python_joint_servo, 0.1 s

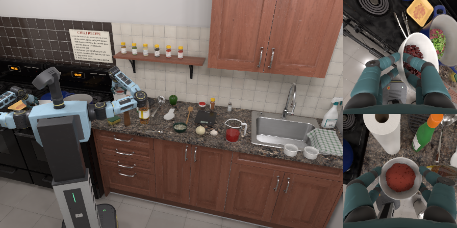R joints 96 80 -70 116 -97 97 -41, 471 -369 279, 41 -11 -91, -25 -97 0, 70, tips 19 -41 131, 19 45 131, -19 44 131, -19 -42 131. L joints 82 78 -74 114 -96 63 -41, 539 291 200, 54 -24 -80, 9 -94 34, 0, tips 18 8 130, 19 -5 129, -19 -8 129, -19 6 130. Torso joints 766. Base. Camera -1428 -369 1161, 84 -19 -51, -22 -98 0
right.servo_j([1.683, 1.390, -1.215, 2.026, -1.689, 1.700, -0.722])
right.gripper.move(0.070)
right.move_thumb(0.019, -0.041, 0.131)
right.move_index(0.019, 0.045, 0.131)
right.move_middle(-0.019, 0.044, 0.131)
right.move_ring(-0.019, -0.042, 0.131)
left.servo_j([1.438, 1.357, -1.289, 1.992, -1.679, 1.097, -0.722])
left.gripper.move(0.000)
left.move_thumb(0.018, 0.008, 0.130)
left.move_index(0.019, -0.005, 0.129)
left.move_middle(-0.019, -0.008, 0.129)
left.move_ring(-0.019, 0.006, 0.130)
torso.move(0.766)
base.move(0.000, 0.000, 0.000)

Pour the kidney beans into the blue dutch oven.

right.servo_j([1.683, 1.394, -1.214, 2.028, -1.688, 1.698, -0.723])
right.gripper.move(0.055)
right.move_thumb(0.019, -0.013, 0.126)
right.move_index(0.022, 0.000, 0.120)
right.move_middle(-0.016, 0.000, 0.119)
right.move_ring(-0.016, 0.001, 0.119)
left.servo_j([1.439, 1.362, -1.287, 1.996, -1.672, 1.093, -0.722])
left.move_thumb(0.018, -0.017, 0.115)
left.move_index(0.019, 0.028, 0.104)
left.move_middle(-0.019, 0.026, 0.105)
left.move_ring(-0.019, -0.029, 0.103)
base.move(0.028, 0.011, 0.015)
